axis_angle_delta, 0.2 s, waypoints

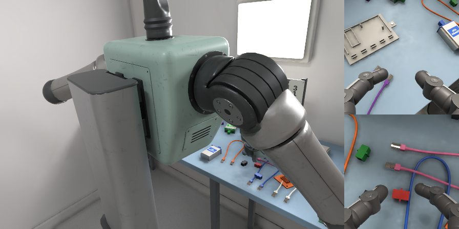R 498 2 60, 60 25 -76, 45 -89 7, 34, tips 0 -27 145, 23 103 129, 0 25 146, -23 103 129. L 340 446 164, 62 -35 -71, -49 -87 0, 34, tips 0 27 145, 23 -100 131, 0 -25 147, -23 -100 131. Base. Camera -262 -480 660, 52 76 -40, 80 -59 -9

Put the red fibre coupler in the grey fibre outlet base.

right position: 0.0 0.0 -0.9; rotation: -0.07 -0.93 -0.37 0.5; thumb: 0.0 0.0 0.0; index: 0.0 0.0 0.0; middle: 0.0 0.0 0.0; ring: 0.0 0.0 0.0
left position: 0.0 -0.1 0.0; rotation: 0.58 -0.38 -0.72 0.1; gripper: 3.4; thumb: 0.0 0.0 0.0; index: 0.0 -0.3 -0.3; middle: 0.0 0.0 0.0; ring: 0.0 -0.3 -0.3
